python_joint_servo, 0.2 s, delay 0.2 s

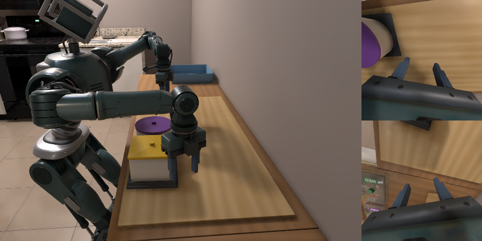R joints 118 58 -118 82 -75 89 -109, 502 -399 185, 0 0 -100, 78 62 0, 60. L joints 117 57 -104 129 105 -87 63, 345 201 186, 4 -1 -100, 13 99 0, 60. Torso joints 324. Base. Camera 570 -1016 625, -11 90 -42, 99 12 0
right.servo_j([2.058, 1.015, -2.053, 1.423, -1.313, 1.547, -1.896])
right.gripper.move(0.060)
left.servo_j([2.047, 0.999, -1.816, 2.259, 1.832, -1.512, 1.099])
left.gripper.move(0.060)
torso.move(0.324)
base.move(0.000, 0.000, 0.000)

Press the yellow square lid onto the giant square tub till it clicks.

left.servo_j([2.073, 1.217, -1.858, 2.237, 1.815, -1.609, 0.874])
